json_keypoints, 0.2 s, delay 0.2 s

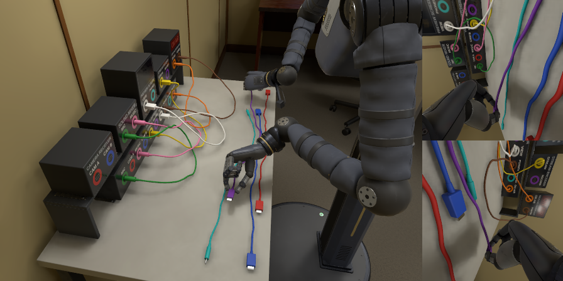R 316 -351 46, 16 -79 -59, 98 21 -1, 4, tips 15 33 125, 15 60 126, 7 44 66, -10 42 59, -21 41 54. L 318 242 49, 15 79 -59, -98 18 -1, 4, tips 15 -33 123, 16 -61 125, 7 -44 66, -10 -42 59, -21 -41 53. Base. Camera 266 829 673, 15 -78 -61, -98 -18 0
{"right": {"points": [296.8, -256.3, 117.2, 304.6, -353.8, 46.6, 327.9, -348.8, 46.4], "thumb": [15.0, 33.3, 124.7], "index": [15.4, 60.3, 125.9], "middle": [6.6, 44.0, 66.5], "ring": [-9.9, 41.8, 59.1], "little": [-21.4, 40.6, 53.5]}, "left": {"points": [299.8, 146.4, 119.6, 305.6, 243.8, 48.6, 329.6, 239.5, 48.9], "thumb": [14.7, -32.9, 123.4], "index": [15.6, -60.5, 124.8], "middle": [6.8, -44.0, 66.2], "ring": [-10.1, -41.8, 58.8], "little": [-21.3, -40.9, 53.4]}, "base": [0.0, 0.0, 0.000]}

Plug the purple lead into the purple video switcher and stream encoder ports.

{"right": {"points": [292.4, -256.3, 169.1, 323.5, -348.8, 98.5, 341.6, -340.4, 98.4], "thumb": [17.0, 45.1, 120.8], "index": [17.0, 48.8, 122.1], "middle": [6.6, 45.0, 63.9], "ring": [-9.9, 42.8, 56.7], "little": [-21.3, 41.4, 51.6]}, "left": {"points": [296.3, 110.8, 180.6, 329.9, 201.8, 109.3, 347.9, 193.0, 109.4], "thumb": [15.0, -39.9, 121.7], "index": [17.6, -52.5, 121.9], "middle": [6.8, -44.4, 63.9], "ring": [-10.0, -42.8, 56.4], "little": [-21.5, -42.1, 51.0]}, "base": [0.2, 0.0, 0.000]}
